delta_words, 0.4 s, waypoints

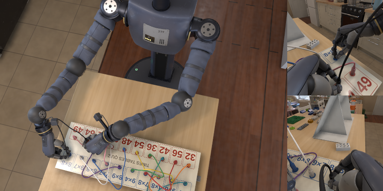R -357 1231 216, 57 81 -15, -24 -1 -97, 0, tips 15 37 124, 16 58 126, 7 44 65, -10 41 58, -21 40 52. L -272 1231 275, -48 81 34, 59 1 81, 0, tips 15 -37 124, 16 -57 125, 6 -44 69, -10 -41 62, -21 -39 55. Base. Camera 1291, -1 93 37, 100 1 0

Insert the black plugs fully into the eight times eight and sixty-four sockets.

R down 18 tipaway 0t503527488i505473487m500501498r499501499l500501498 L down 19 tipaway 0t504470486i506529485m500500496r500499496l500499497 B500500500
